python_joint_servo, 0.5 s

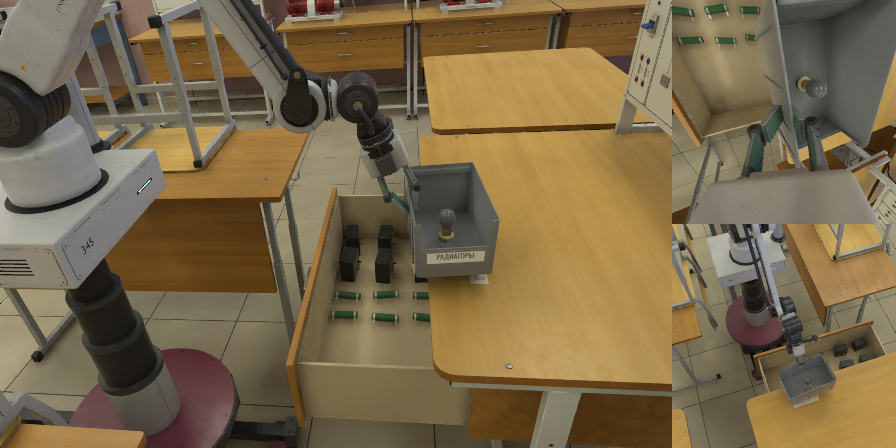R joints -6 44 151 0 69 91, 728 68 891, 36 3 -93, 93 8 36, 4. Torso joints 388. Camera 725 -755 1389, -15 83 -54, 99 12 -9
arm.servo_j([-0.098, 0.768, 2.633, -0.004, 1.201, 1.586])
arm.gripper.move(0.004)
torso.move(0.388)

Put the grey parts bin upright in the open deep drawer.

arm.servo_j([-0.090, 0.635, 2.831, -0.027, 1.206, 1.647])
arm.gripper.move(0.000)
